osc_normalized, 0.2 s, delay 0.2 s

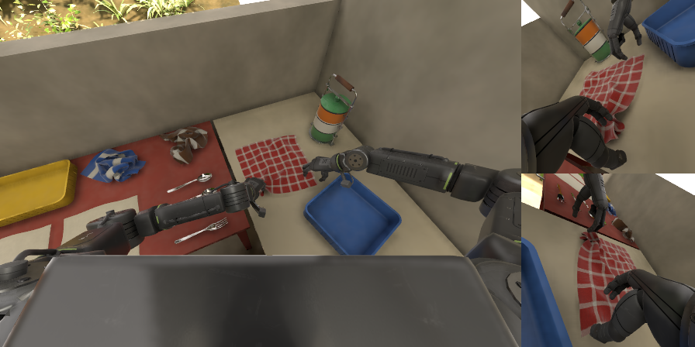R 455 -211 846, 1 0 -100, 44 90 0, 48, tips 12 9 104, 20 70 105, 5 70 105, -8 34 56, -18 33 50. L 376 11 846, 0 -1 -100, -90 44 0, 49, tips 13 -9 104, 20 -70 105, 5 -70 105, -8 -34 55, -18 -33 50. Base. Head 0 60. Camera 120 -1 1452, 50 0 -87, 0 -100 0

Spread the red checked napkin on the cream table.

[0.002, -0.001, 0.009, 0.000, 0.000, 0.000, -0.20, 0.000, 0.000, 0.000, 0.000, 0.000, 0.000, 0.000, 0.000, 0.000, 0.000, 0.000, 0.000, 0.000, 0.000, 0.000, 0.001, 0.001, 0.010, 0.000, 0.000, 0.000, -0.22, 0.000, 0.000, 0.000, 0.000, 0.000, 0.000, 0.000, 0.000, 0.000, 0.000, 0.000, 0.000, 0.000, 0.000, 0.000, 0.000, 0.000, 0.000, 0.000, 0.000]
